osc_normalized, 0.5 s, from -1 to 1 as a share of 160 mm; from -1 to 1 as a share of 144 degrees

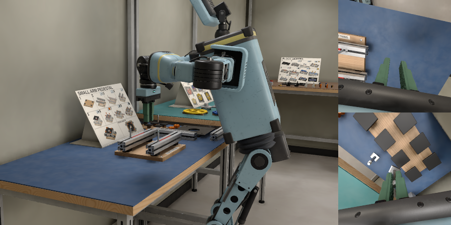R 559 -430 102, 1 -1 -100, 69 72 0, 7. L 301 414 212, 0 0 -100, 23 97 0, 22. Base. Camera -167 1977 525, 24 -96 -17, -97 -24 1

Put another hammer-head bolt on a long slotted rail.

[-0.278, 0.729, 0.158, -0.001, 0.001, 0.204, 1.00, 0.000, 0.000, 0.000, 0.000, 0.000, 0.000, 0.61, 0.000, 0.000, 0.000]
